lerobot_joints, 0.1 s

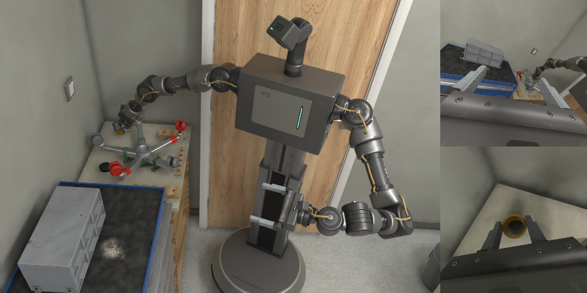R joints 12 71 -103 42 -24 -10 30, -1 -912 45, -36 -61 -71, -86 50 0, 49. L joints 45 38 -29 109 -53 21 -103, 518 85 482, 7 -100 -7, -97 -9 23, 110. Torso joints 927. Base. Camera 1289 293 1360, -70 -32 -64, -45 89 4
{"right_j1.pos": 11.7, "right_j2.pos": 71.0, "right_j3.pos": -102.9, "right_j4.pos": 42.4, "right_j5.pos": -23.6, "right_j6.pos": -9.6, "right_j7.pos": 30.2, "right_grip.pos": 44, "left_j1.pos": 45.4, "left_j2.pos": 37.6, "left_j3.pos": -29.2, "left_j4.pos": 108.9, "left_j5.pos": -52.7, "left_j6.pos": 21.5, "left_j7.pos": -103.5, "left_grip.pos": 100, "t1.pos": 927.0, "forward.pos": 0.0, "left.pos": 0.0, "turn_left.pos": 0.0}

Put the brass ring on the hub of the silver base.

{"right_j1.pos": 16.4, "right_j2.pos": 79.9, "right_j3.pos": -102.2, "right_j4.pos": 62.4, "right_j5.pos": -25.4, "right_j6.pos": -22.5, "right_j7.pos": 28.2, "right_grip.pos": 35, "left_j1.pos": 45.3, "left_j2.pos": 37.7, "left_j3.pos": -29.2, "left_j4.pos": 108.9, "left_j5.pos": -52.7, "left_j6.pos": 21.6, "left_j7.pos": -103.5, "left_grip.pos": 100, "t1.pos": 927.1, "forward.pos": 0.0, "left.pos": 0.0, "turn_left.pos": 0.0}
